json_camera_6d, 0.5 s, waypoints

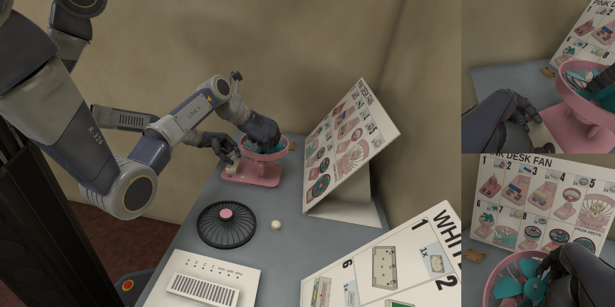R 102 -37 724, 14 50 85, 96 15 -25, 30, tips 15 16 124, 15 78 125, 6 43 72, -10 40 64, -21 39 57. L 10 16 805, 64 77 6, -52 49 -70, 19, tips 19 -23 124, 17 -71 125, 6 -44 73, -9 -40 64, -21 -40 58. Base. Camera 490, -3 -84 -54
{"right": {"position": [0.102, -0.037, 0.724], "rotation": [0.259, -0.850, 0.459, 0.955, 0.155, -0.252], "gripper": 0.030, "thumb": [0.015, 0.016, 0.124], "index": [0.015, 0.078, 0.125], "middle": [0.006, 0.043, 0.072], "ring": [-0.010, 0.040, 0.064], "little": [-0.021, 0.039, 0.057]}, "left": {"position": [0.010, 0.016, 0.805], "rotation": [0.564, -0.418, -0.712, -0.523, 0.487, -0.700], "gripper": 0.019, "thumb": [0.019, -0.023, 0.124], "index": [0.017, -0.071, 0.125], "middle": [0.006, -0.044, 0.073], "ring": [-0.009, -0.040, 0.064], "little": [-0.021, -0.040, 0.058]}, "base": [0.000, 0.000, 0.000]}

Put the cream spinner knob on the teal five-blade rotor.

{"right": {"position": [0.101, -0.060, 0.710], "rotation": [0.258, -0.850, 0.460, 0.956, 0.155, -0.251], "gripper": 0.030, "thumb": [0.014, 0.016, 0.124], "index": [0.015, 0.078, 0.125], "middle": [0.006, 0.043, 0.074], "ring": [-0.010, 0.040, 0.066], "little": [-0.021, 0.039, 0.060]}, "left": {"position": [0.008, 0.027, 0.808], "rotation": [0.580, -0.411, -0.704, -0.529, 0.467, -0.709], "gripper": 0.024, "thumb": [0.015, -0.020, 0.124], "index": [0.015, -0.073, 0.125], "middle": [0.006, -0.044, 0.072], "ring": [-0.009, -0.040, 0.064], "little": [-0.021, -0.040, 0.058]}, "base": [0.000, 0.000, 0.000]}
